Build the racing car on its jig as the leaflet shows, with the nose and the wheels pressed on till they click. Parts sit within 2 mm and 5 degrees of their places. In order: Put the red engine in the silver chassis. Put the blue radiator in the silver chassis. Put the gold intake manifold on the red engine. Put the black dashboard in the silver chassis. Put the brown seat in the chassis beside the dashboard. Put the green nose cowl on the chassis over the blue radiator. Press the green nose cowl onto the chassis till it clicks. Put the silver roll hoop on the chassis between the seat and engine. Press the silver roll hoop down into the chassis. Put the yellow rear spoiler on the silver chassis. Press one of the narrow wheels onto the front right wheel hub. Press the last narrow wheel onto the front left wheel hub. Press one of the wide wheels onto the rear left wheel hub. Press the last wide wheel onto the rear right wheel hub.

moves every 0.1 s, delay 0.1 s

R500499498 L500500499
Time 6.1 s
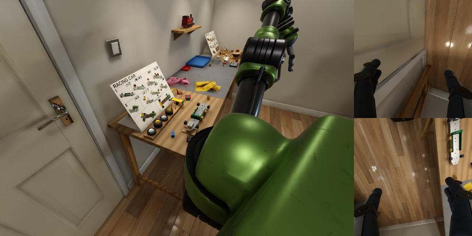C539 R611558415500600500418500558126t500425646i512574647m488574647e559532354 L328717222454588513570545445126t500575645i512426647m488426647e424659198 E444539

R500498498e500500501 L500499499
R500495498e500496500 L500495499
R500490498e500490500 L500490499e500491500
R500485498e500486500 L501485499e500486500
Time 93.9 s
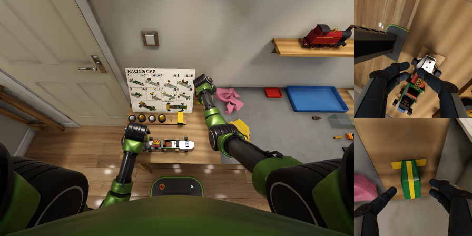C562 R546705401491594534400492497067t500457646i512541647m488541647e545638297 L456695307507597477471524593014t500516645i512485647m488485647e436653221 E500562

hold
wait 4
R501499498
hold
hold
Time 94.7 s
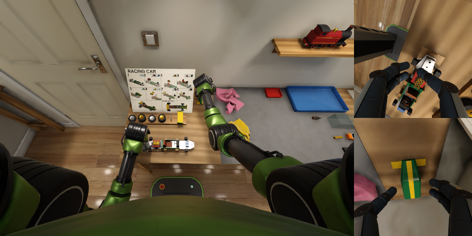C562 R546705401491594534400492497067t500457646i512541647m488541647e545638297 L456695307508597477471524593014t500516645i512485647m488485647e436653221 E500562

hold
R501505499 Lt500505500i500496500m500496500
R502512499 Lt500513500i500487500m500487500
R502519499 Lt500514500i500486500m500486500
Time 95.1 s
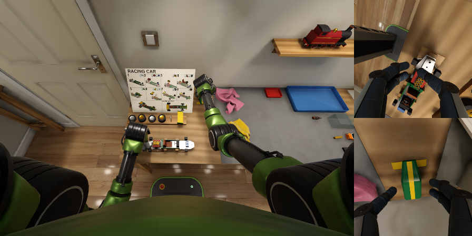C562 R546706401491594534400492497067t500457646i512541647m488541647e545638297 L456695307508597477471524593018t500518645i512483647m488483647e436653221 E500562

R502522498
R501521498
R500516498 L501499499
R500508499
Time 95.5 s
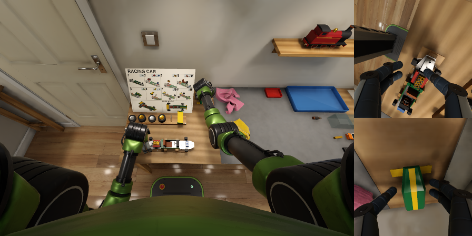C562 R547714401491594534400492497067t500457646i512541647m488541647e545637298 L456695307508597477471524593043t500531645i512471647m488471647e436653221 E500562

hold
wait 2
Rt500505500i500495500m500495500
hold
Rt500505500i500495500m500495500
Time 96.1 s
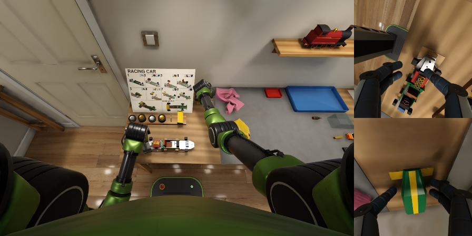C562 R547716401491594534400492497066t500458646i512541647m488541647e545636299 L456695307508597477471524593043t500531645i512470647m488470647e436653221 E500562

Rt500505500i500495500m500495500
Rt500505500i500495500m500495500
Rt500505500i500495500m500495500
Rt500505500i500495500m500495500
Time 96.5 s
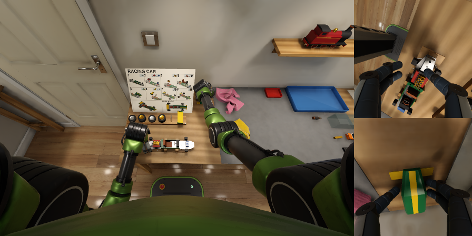C562 R547716401491594534400492497053t500464646i512534647m488535647e545636299 L456695307508597477471524593043t500531645i512470647m488470647e436653221 E500562

Rt500505500i500495500m500499500
Rt500500499i500494500
Rt500499500i500494500
Rt500508498i500495499m500494499
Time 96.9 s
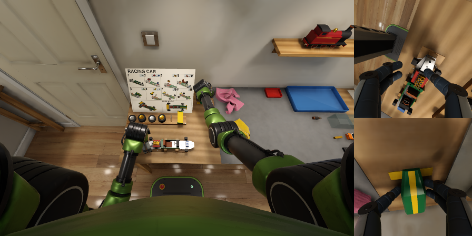C562 R547716401491594534400492497048t500467646i512529647m488533647e545636299 L456695307508597477471524593043t500531645i512470647m488470647e436653221 E500562

Rt500522494i500487496m500485497
Rt500533488i500479493m500477494
Rt500533487i500476491m500474492
R500492499i500475491m500473492
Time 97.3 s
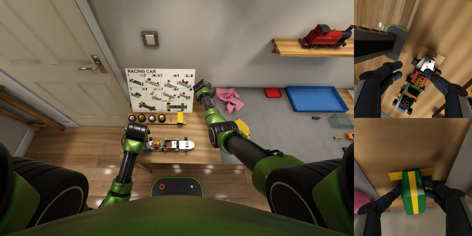C562 R547716401491594534400492497043t500470645i512528647m488532647e545636299 L456695307508597477471524593043t500531645i512470647m488470647e436653221 E500562

R500481499500498500500
R500465497500494500500 L500500499
R499450495500490500500
R499440493500486500500
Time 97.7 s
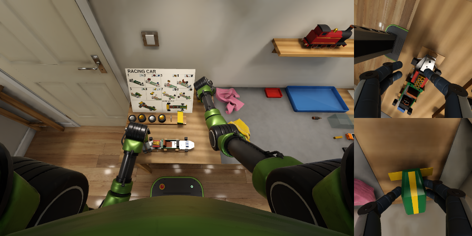C562 R547708400490594534401492493043t500470644i512528647m488532647e545638296 L456695307508597477471524593043t500531645i512470647m488470647e436653221 E500562

R499433492500484500500
R498430489500482500500
R496430485500481500500
R493435476500479500500
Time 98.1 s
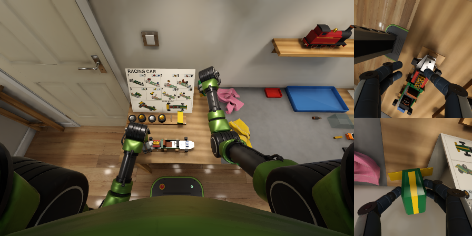C562 R546684397484594531404492473043t500470644i512528647m488532647e547642291 L456695307508597477471524593043t500531645i512470647m488470647e436653221 E500562

R490442465500478500500
R487452453500478500500
R485463443500478500500
R483474437499477500500
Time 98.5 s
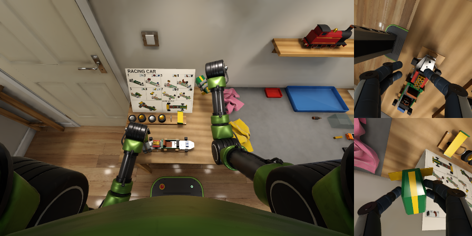C562 R542664384476594526414493449043t500470644i512528647m488532647e548646284 L456695307508597477471524593043t500531645i512470647m488470647e436653221 E500562

R481483434499477500500
R480490433499476500500
R480496433499476501500
R480501432499477501500
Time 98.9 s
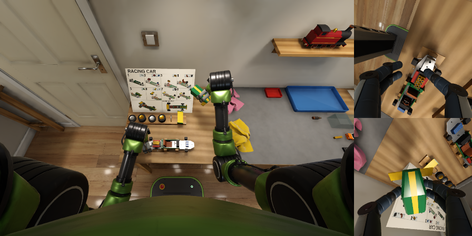C562 R535658361470594518433493426043t500470644i512528647m488532647e549652269 L456695307508597477471524593043t500531645i512470647m488470647e436653222 E500562

R480505432500477501500
R480510432500477500500
R481516433499478500500
R482525438499478500500
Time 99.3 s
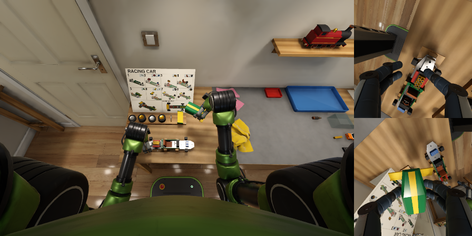C562 R527660337467594509456493410043t500470644i512528647m488532647e551655250 L456695307508597477471524593043t500531645i512470647m488470647e436653222 E500562

R484535444499479501500
R487547455499480501500
R491558469500481501500
R495562481500483501500
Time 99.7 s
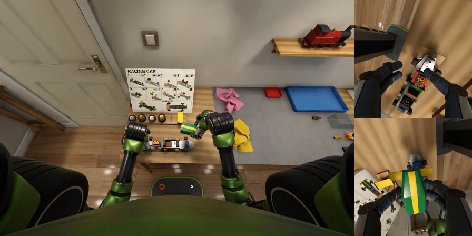C562 R521674319465594499481492402043t500470644i512528647m488532647e556654228 L456695308508597477471524593043t500531645i512470647m488470647e436653222 E500562

R497559488500486501500
R498549492500489500500
R499539495500492500500
R500527497500495500500
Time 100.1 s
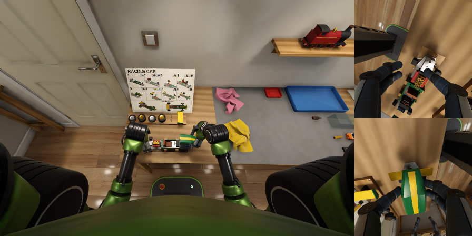C562 R520694314466594493498492400043t500470644i512528647m488532647e558652218 L456695308507597477471524593043t500531645i512470647m488470647e436653222 E500562

R500514498
Rt500530489m500473491
hold
hold
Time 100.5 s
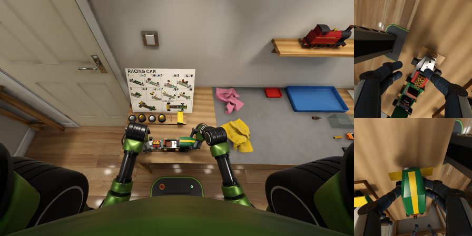C562 R520699314466594491501491400043t500470644i512528646m488532646e558652217 L456695308507597477471524593043t500531645i512470647m488470647e436653222 E500562

hold
hold
R499500500
hold
hold
R500499500
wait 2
R503501499500501501500
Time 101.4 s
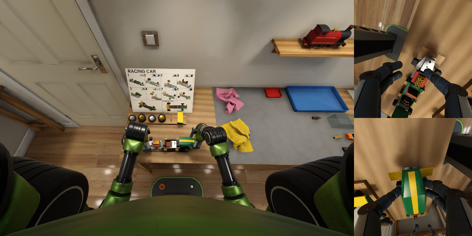C562 R520699314466594492501491400043t500470644i512528646m488532646e558652217 L456695308508597477471524593043t500531645i512470647m488470647e436653222 E500562

R505504499
R504512499
R502518500500501500500
R499518500
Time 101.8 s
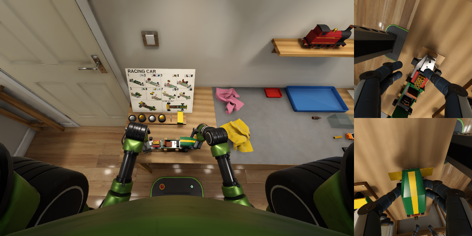C562 R521701314465593492501491400043t500470644i512528646m488532646e558652217 L456695308508597477471524593043t500531645i512470647m488470647e436653222 E500562

R498512500
R498506499
R499503499
hold
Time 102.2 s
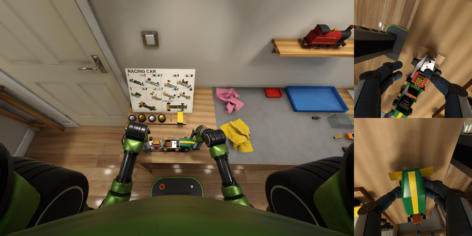C562 R520706314465593492500491400043t500470644i512528646m488532646e558652217 L456695308507597477471524593043t500531645i512470647m488470647e436653222 E500562

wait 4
R500500499
R500500498
R500501498
hold
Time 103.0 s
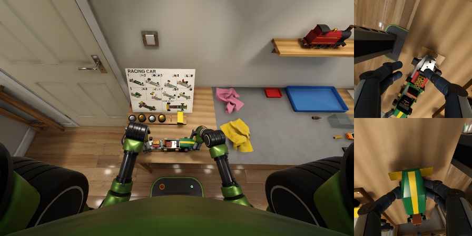C562 R520707314465593492500491400043t500470644i512528646m488532646e558652217 L456695308507597477471524593043t500531645i512470647m488470647e436653222 E500562

R500502499
R500503499
R500503499
R500503500
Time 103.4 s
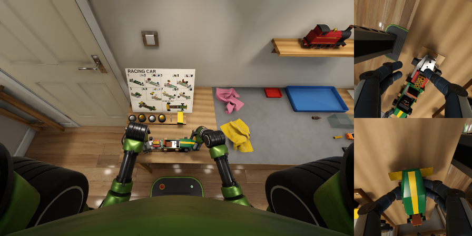C562 R520707314465593492500491400043t500470644i512528646m488532646e558652216 L456695308507597477471524593043t500531645i512470647m488470647e436653222 E500562

R500504500
R500504500
hold
R499503499
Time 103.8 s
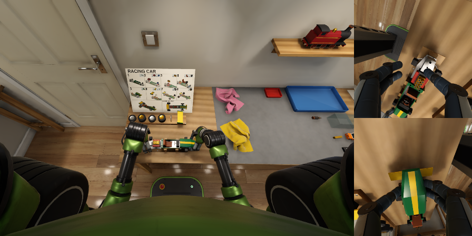C562 R520708314465593492500491400043t500470644i512528646m488532646e558652217 L456695308507597477471524593043t500531645i512470647m488470647e436653222 E500562

hold
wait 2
R499499500
R499497500
R499495500
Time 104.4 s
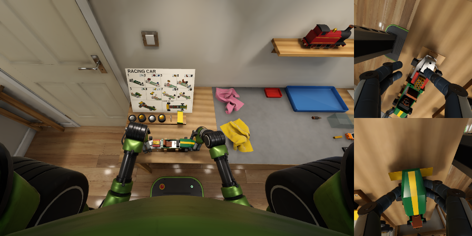C562 R520708314465593492500491400043t500470645i512528646m488532646e558652217 L456695308507597477471524593043t500531645i512470647m488470647e436653222 E500562

R500494500
R500495499
R500496499
hold
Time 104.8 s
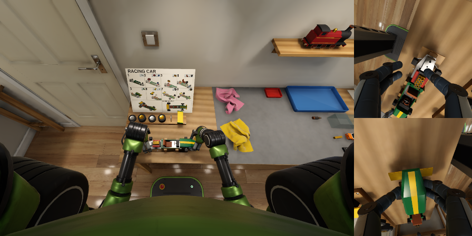C562 R520707314465593492500491400043t500470645i512528646m488532646e558652216 L456695308508597477471524593043t500531645i512470647m488470647e436653222 E500562

hold
hold
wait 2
R500501499
R500503500
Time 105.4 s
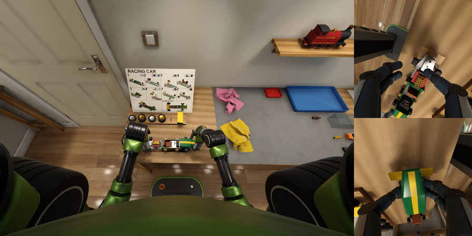C562 R520706314465593492500491400043t500470645i512528646m488532646e558652216 L456695308508597477471524593043t500531645i512470647m488470647e436653222 E500562

R500504500
R500504500
R500504499
R500504499t500530490i500474491
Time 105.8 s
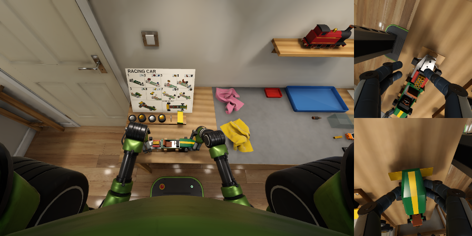C562 R520707314465593492500491400043t500470644i512528646m488532646e558652217 L456695308507597477471524593043t500531645i512470647m488470647e436653222 E500562

R500504499
R500504499
hold
R499503499500500499500
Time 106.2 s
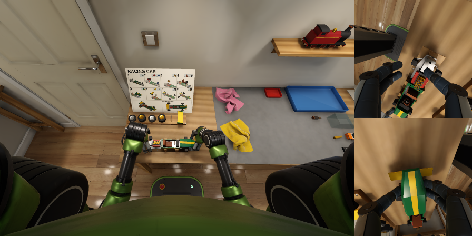C562 R520708314465593492500491400043t500470645i512528646m488532646e558652217 L456695308507597477471524593043t500531645i512470647m488470647e436653222 E500562

hold
hold
hold
R499500499
R499497499
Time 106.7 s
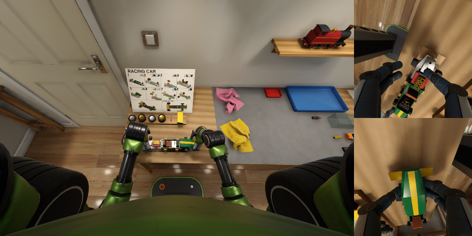C562 R520708314465594492500491400043t500470645i512528646m488532646e558652217 L456695308507597477471524593043t500531645i512470647m488470647e436653222 E500562

R499496499
R500495500
hold
R500496499
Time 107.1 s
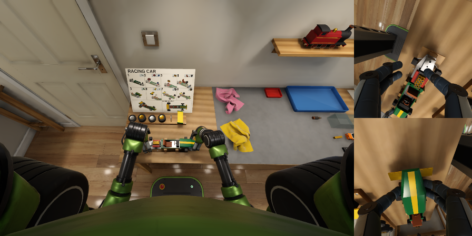C562 R520707314466594492500491400043t500469645i512528646m488531646e558652217 L456695308508597477471524593043t500531645i512470647m488470647e436653222 E500562

R500498499
hold
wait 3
R500501499
R500502499501500500500
